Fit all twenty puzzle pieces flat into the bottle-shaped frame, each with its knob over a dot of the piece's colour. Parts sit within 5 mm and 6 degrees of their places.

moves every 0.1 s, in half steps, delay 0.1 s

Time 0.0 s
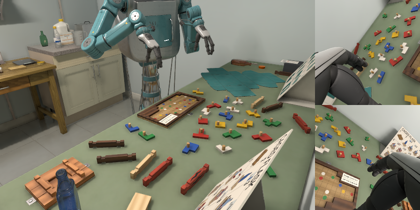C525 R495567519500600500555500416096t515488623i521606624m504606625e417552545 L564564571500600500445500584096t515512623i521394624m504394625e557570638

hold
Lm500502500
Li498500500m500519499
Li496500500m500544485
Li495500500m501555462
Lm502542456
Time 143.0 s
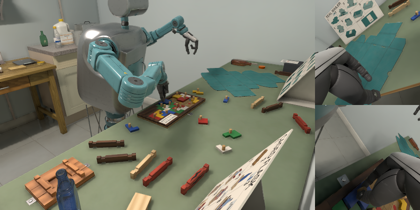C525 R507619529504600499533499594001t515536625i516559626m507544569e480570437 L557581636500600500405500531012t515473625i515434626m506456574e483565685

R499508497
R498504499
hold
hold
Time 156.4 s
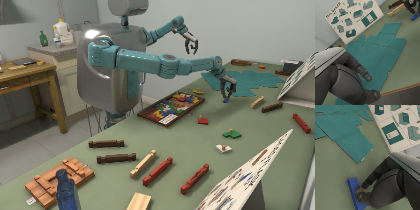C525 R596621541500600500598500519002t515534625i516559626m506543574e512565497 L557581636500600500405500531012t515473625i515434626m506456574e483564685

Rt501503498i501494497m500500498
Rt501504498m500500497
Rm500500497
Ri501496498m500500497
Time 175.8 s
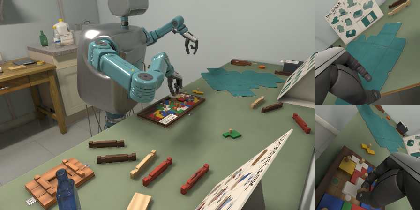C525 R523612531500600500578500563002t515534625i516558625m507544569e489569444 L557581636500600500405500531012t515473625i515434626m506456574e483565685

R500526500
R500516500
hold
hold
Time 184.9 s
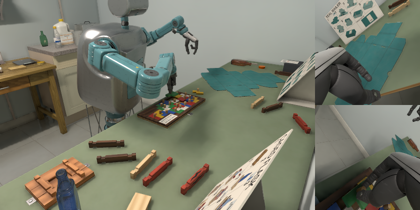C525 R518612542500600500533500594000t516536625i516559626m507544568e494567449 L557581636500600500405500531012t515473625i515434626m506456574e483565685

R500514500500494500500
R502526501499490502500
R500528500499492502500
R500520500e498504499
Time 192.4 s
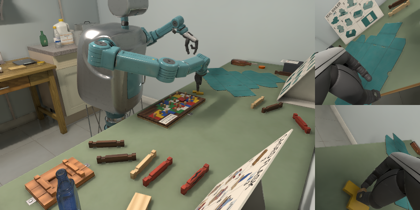C525 R561622573500600500521500598001t515534624i516557626m507543572e511569495 L557581636500600500405500531012t515473625i515434626m506456574e483565685

R500496500
R500472500
R497446496500496500500
R484446480500484500500e507468472
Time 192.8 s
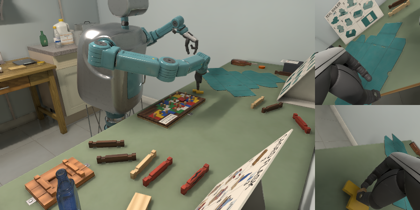C525 R561618572500600500521500598001t515534624i516557626m507543569e511568495 L557581636500600500405500531012t515473625i515434626m506456574e483565685

R469462458500470500500e503470454
R456474439500456500500e498484442
R447480430500448500500e492498441
R443488425499444502500e489508446
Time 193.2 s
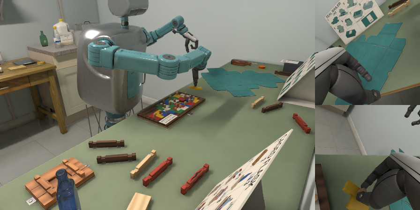C525 R552610561501600500492500600001t515534624i516557626m507543569e511563483 L557581636500600500405500531012t515473625i515434626m506456574e483565685

R442494422499442502500e487506449
R442500422499442502500e487506454
R444502423499442502500e485506457
R443506425499444502500e486508460
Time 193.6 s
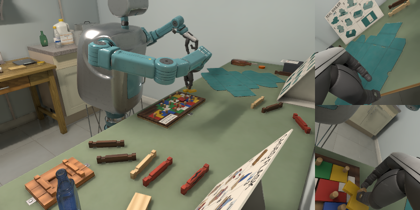C525 R542609547501600500457500590001t515534624i516557626m507543569e509564475 L557581636500600500405500531012t515473625i515434626m506456574e483565685

R446510429499446502500e486508463
R457514442499456502500e488508473
R469514458499468502500
R482510479499482502500
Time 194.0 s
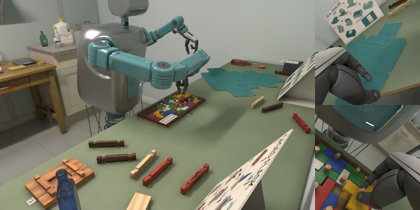C525 R532611533501600500428500570001t515534624i516557626m507543569e506565466 L557581636500600500405500531012t515473625i515434626m506456574e483565684

hold
hold
hold
R500512500501500503500
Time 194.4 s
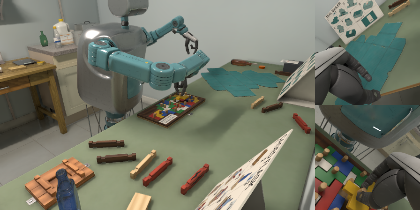C525 R530612532500600500425500566001t515534624i516557626m507543569e505566466 L557581636500600500405500531012t515473625i515434626m506456574e483565685

R500524500503498504500
R500526500
R500520500
R499512502
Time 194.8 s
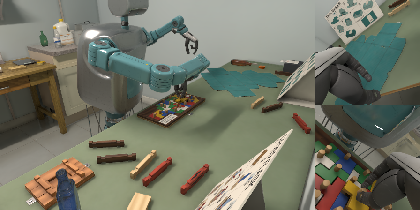C525 R530616532498600501424498565001t515534624i516557626m507543569e505568466 L557581636500600500405500531012t515473625i515434626m506456574e483565685

hold
hold
R500500500501500498500
hold
hold
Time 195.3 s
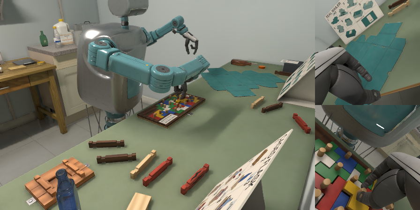C525 R530617532499600501424498565001t515534624i516557626m507543569e505569466 L557581636500600500405500531012t515473625i515434626m506456574e483564685

hold
R503500499500502500500
R503502499500504500500
R500506500
R500508500
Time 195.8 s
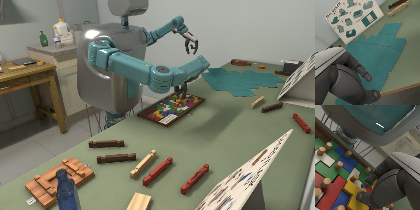C525 R530618532499600502425498567001t515534624i516557626m507543569e504569466 L557581636500600500405500531012t515473625i515434626m506456574e483565685

R500510500
R500512500
hold
hold
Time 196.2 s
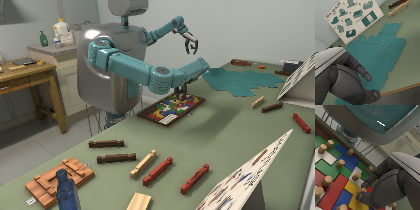C525 R530620532499600502425498567001t515534624i516557626m507543569e504570466 L557581636500600500405500531012t515473625i515434626m506456574e483565685

hold
Rt501503499i500498499
Rt500501500i500499500
Rt500499500i500501500
Rt500498500i500501500
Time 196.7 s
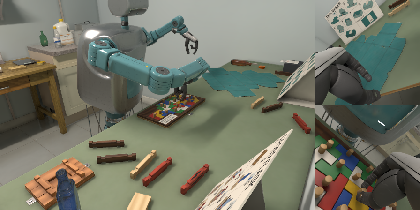C525 R530620532499600502425498567002t515534624i516557626m507543569e504571466 L557581636500600500405500531012t515473625i515434626m506456574e483565685

Rt500498500i500502500
R500502500t500497500i500503500
Rt500493500i499509500m500500502
Rt500488500i499514500
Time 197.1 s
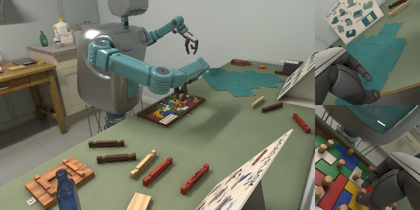C525 R530620532499600502425498567005t515531624i516559626m507543569e504571466 L557581636500600500405500531012t515473625i515434626m506456574e483565685

Rt500484500i499517500m500500502
Rt500489500m500500502
Rm500500503
hold
